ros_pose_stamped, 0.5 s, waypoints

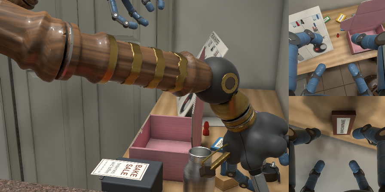R 900 -334 90, 58 10 -81, 45 79 42, 99, tips 0 -60 179, 58 0 179, 0 58 179, -58 0 179. L 723 254 371, 58 -40 -71, 0 -87 49, 90, tips 0 55 179, 55 0 178, 0 -54 178, -54 0 178. Base. Camera 512 -979 494, 16 94 -30, 99 -16 0
right_pose: {position: {x: 0.9001, y: -0.3341, z: 0.0901}, orientation: {x: 0.290, y: 0.906, z: 0.143, w: 0.273}}
right_gripper: {position: 0.0986}
right_thumb: {thumb_x: 0.0000, thumb_y: -0.0597, thumb_z: 0.1788}
right_index: {index_x: 0.0584, index_y: 0.0000, index_z: 0.1787}
right_middle: {middle_x: 0.0000, middle_y: 0.0584, middle_z: 0.1788}
right_ring: {ring_x: -0.0584, ring_y: 0.0000, ring_z: 0.1788}
left_pose: {position: {x: 0.7231, y: 0.2539, z: 0.3709}, orientation: {x: 0.922, y: 0.079, z: 0.291, w: 0.243}}
left_gripper: {position: 0.0899}
left_thumb: {thumb_x: 0.0000, thumb_y: 0.0552, thumb_z: 0.1792}
left_index: {index_x: 0.0545, index_y: 0.0000, index_z: 0.1784}
left_middle: {middle_x: 0.0000, middle_y: -0.0543, middle_z: 0.1784}
left_ring: {ring_x: -0.0543, ring_y: 0.0000, ring_z: 0.1784}
base: {forward: 0.0000, left: 0.0000, turn_left: 0.000}

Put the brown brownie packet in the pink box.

right_pose: {position: {x: 0.9208, y: -0.3142, z: 0.0443}, orientation: {x: 0.291, y: 0.906, z: 0.142, w: 0.274}}
right_gripper: {position: 0.1011}
right_thumb: {thumb_x: 0.0000, thumb_y: -0.0607, thumb_z: 0.1788}
right_index: {index_x: 0.0602, index_y: 0.0000, index_z: 0.1787}
right_middle: {middle_x: 0.0000, middle_y: 0.0602, middle_z: 0.1787}
right_ring: {ring_x: -0.0602, ring_y: 0.0000, ring_z: 0.1787}
left_pose: {position: {x: 0.7237, y: 0.2542, z: 0.3705}, orientation: {x: 0.922, y: 0.079, z: 0.291, w: 0.244}}
left_thumb: {thumb_x: 0.0000, thumb_y: 0.0552, thumb_z: 0.1793}
left_index: {index_x: 0.0549, index_y: 0.0000, index_z: 0.1785}
left_middle: {middle_x: 0.0000, middle_y: -0.0547, middle_z: 0.1785}
left_ring: {ring_x: -0.0546, ring_y: 0.0000, ring_z: 0.1784}
